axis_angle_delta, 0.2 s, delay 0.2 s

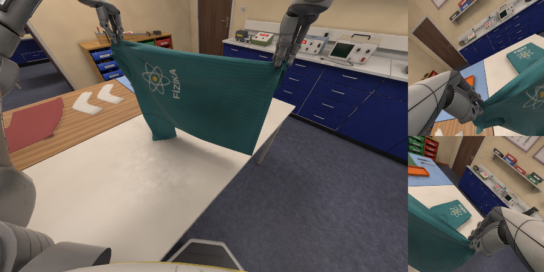R 564 -158 1251, 0 0 -100, 95 -32 0, 0, tips 17 42 135, 26 54 136, 4 54 135, -11 51 132. L 759 418 1252, 0 0 -100, -95 32 0, 1, tips 16 -38 134, 26 -54 136, 7 -55 137, -11 -52 132. Base. Head 6 46. Camera 136 9 1379, 69 7 -72, 10 -100 0

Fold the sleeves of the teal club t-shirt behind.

right position: 5.6 -4.4 3.5; rotation: 0.00 -0.03 1.00 5.1; thumb: 0.7 4.5 -2.6; index: -0.9 -2.6 -1.4; middle: 0.2 -1.3 -0.7; ring: 0.0 0.0 0.0
left position: 0.3 -2.8 3.5; rotation: 0.00 -0.07 1.00 5.3; gripper: 0.0; thumb: 0.7 -4.7 -2.6; index: -0.8 2.6 -1.4; middle: -0.2 1.7 -1.0; ring: 0.0 0.0 0.0
base: 0.0 0.0 0.0
